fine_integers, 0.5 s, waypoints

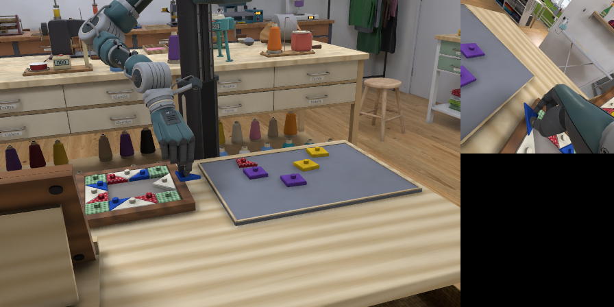R 352 -503 68, 2 1 -100, 94 -33 2, 1, tips 15 36 124, 16 58 125, 7 45 63, -10 42 56, -22 42 51. Base. Camera 1032 -1111 458, -62 70 -36, 76 66 -2
35220,-50271,6841,25542,18197,342,72,1472,3593,12373,1580,5845,12502,679,4486,6313,-1039,4235,5601,-2197,4194,5092,0,0,0

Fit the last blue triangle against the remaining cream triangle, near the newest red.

31275,-54737,5935,25648,18058,373,0,1635,4818,11961,1764,4537,12023,673,4431,6332,-1058,4253,5567,-2141,4154,5096,-5,8,3
